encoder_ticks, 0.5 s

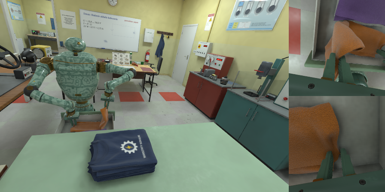R joints 72 14 -101 89 -139 81 58, 402 -5 658, -6 8 -99, 0 -100 -8, 18. L joints 105 66 -107 120 -115 84 28, 435 276 850, 0 -13 -99, -2 -99 13, 9. Torso joints 246. Base. Camera 1473 283 1459, -87 28 -41, 25 96 13
2863,2205,894,3065,464,2972,2714,18,3246,2795,826,3408,735,3001,2362,9,246,0,0,2048

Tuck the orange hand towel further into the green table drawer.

2856,2211,902,3070,464,2958,2715,9,3246,2795,826,3408,736,3001,2363,5,246,0,0,2048
